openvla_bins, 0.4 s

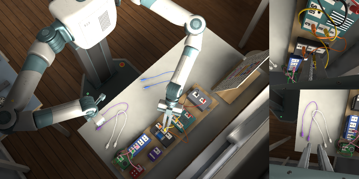R -194 169 1443, 7 38 92, 67 67 -33, 22. L 175 214 1516, -11 83 55, 95 25 -19, 11. Base. Camera 1589, -7 -38 -92

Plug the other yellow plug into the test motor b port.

128 128 128 128 128 128 43 128 129 128 128 128 128 0 128 128 128
